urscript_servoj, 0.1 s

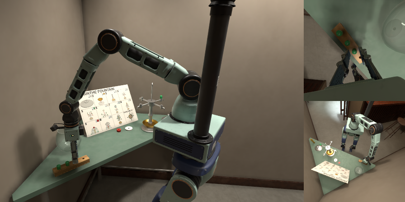R joints -30 59 0 92 1 29 -24, 487 266 54, 0 0 -100, 80 -60 0, 35. Torso joints 411. Base. Camera -226 706 658, 50 -80 -35, -84 -54 5
servoj([-0.5306, 1.0292, -0.0072, 1.5993, 0.0188, 0.5108, -0.4197])
rq_move(191)
set_torso([0.411])
set_base([0.000, 0.000, 0.0000])

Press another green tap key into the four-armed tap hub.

servoj([-0.5303, 1.0427, -0.0066, 1.5950, 0.0181, 0.4993, -0.4191])
